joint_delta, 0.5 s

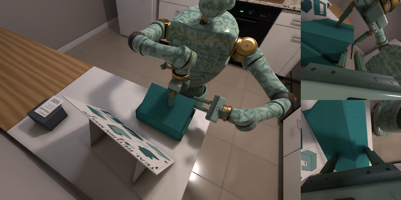R joints 118 4 -82 78 -127 124 123, 545 34 938, 4 -1 -100, -100 2 -4, 84. L joints 71 55 -53 103 -54 70 -61, 514 123 927, -11 -98 -15, -84 1 54, 22. Torso joints 156. Base. Camera 1014 156 1469, -57 -31 -76, -49 87 1

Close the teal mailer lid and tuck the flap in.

R499497498494502501496499 L487540520499514539465504 B500500500
